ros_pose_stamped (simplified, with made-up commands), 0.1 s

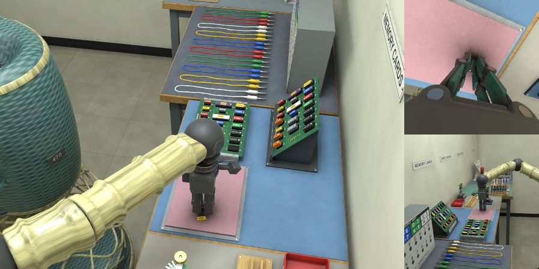R 627 93 35, 0 0 -100, 43 -90 0, 15. Camera 989 -457 911, -40 60 -69, 83 55 0
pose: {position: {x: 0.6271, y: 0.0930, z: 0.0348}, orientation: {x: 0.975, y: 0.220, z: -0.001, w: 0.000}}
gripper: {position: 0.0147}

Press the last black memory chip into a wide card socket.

pose: {position: {x: 0.6254, y: 0.1006, z: 0.0526}, orientation: {x: 0.964, y: 0.267, z: -0.002, w: 0.000}}
gripper: {position: 0.0000}
